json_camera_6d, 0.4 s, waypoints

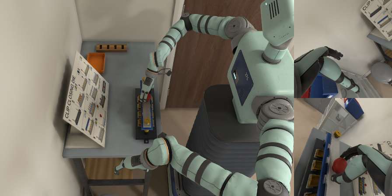R 0 -7 1333, -5 60 80, -50 68 -54, 50, tips 12 8 105, 20 70 105, 5 71 106. L -50 250 908, -5 61 79, 100 1 6, 81, tips 13 10 103, 18 -89 104, 3 -90 105. Base. Camera 1195, 5 -61 -79
{"right": {"position": [0.000, -0.007, 1.333], "rotation": [0.867, 0.423, -0.264, -0.496, 0.677, -0.543], "gripper": 0.050, "thumb": [0.012, 0.008, 0.105], "index": [0.020, 0.070, 0.105], "middle": [0.005, 0.071, 0.106]}, "left": {"position": [-0.050, 0.250, 0.908], "rotation": [-0.031, -0.790, 0.613, 0.998, 0.005, 0.058], "gripper": 0.081, "thumb": [0.013, 0.010, 0.103], "index": [0.018, -0.089, 0.104], "middle": [0.003, -0.090, 0.105]}, "base": [0.000, 0.000, 0.000]}

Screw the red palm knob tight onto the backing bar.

{"right": {"position": [-0.002, -0.008, 1.331], "rotation": [0.958, -0.192, 0.212, 0.281, 0.764, -0.581], "gripper": 0.050, "thumb": [0.013, 0.008, 0.105], "index": [0.020, 0.070, 0.105], "middle": [0.005, 0.071, 0.106]}, "left": {"position": [-0.050, 0.250, 0.908], "rotation": [-0.031, -0.790, 0.612, 0.998, 0.005, 0.058], "gripper": 0.081, "thumb": [0.013, 0.010, 0.103], "index": [0.018, -0.089, 0.104], "middle": [0.003, -0.090, 0.105]}, "base": [0.000, 0.000, 0.000]}
